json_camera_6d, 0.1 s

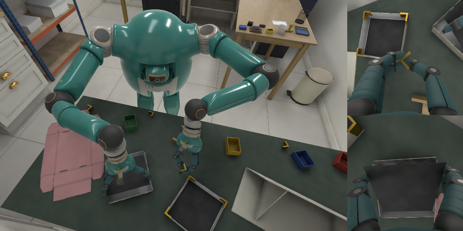R -167 251 667, 6 81 59, -96 20 -18, 126, tips 0 -84 140, 12 82 142, -12 82 142. L 39 195 675, -14 91 39, -87 -30 39, 0, tips 0 6 145, 12 -8 146, -12 -8 146. Base. Camera 749, 4 -60 -80
{"right": {"position": [-0.167, 0.251, 0.667], "rotation": [0.267, 0.552, -0.790, -0.962, 0.204, -0.183], "gripper": 0.126, "thumb": [0.000, -0.084, 0.140], "index": [0.012, 0.082, 0.142], "middle": [-0.012, 0.082, 0.142]}, "left": {"position": [0.039, 0.195, 0.675], "rotation": [-0.471, 0.284, -0.835, -0.871, -0.297, 0.391], "gripper": 0.000, "thumb": [0.000, 0.006, 0.145], "index": [0.012, -0.008, 0.146], "middle": [-0.012, -0.008, 0.146]}, "base": [0.000, 0.000, 0.000]}

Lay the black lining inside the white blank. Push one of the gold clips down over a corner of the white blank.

{"right": {"position": [-0.169, 0.253, 0.676], "rotation": [0.266, 0.553, -0.790, -0.962, 0.203, -0.182], "gripper": 0.126, "thumb": [0.000, -0.068, 0.146], "index": [0.012, 0.070, 0.146], "middle": [-0.012, 0.069, 0.146]}, "left": {"position": [0.039, 0.195, 0.675], "rotation": [-0.471, 0.284, -0.835, -0.871, -0.297, 0.391], "gripper": 0.000, "thumb": [0.000, -0.008, 0.137], "index": [0.012, 0.005, 0.140], "middle": [-0.012, 0.005, 0.140]}, "base": [0.000, 0.000, 0.000]}
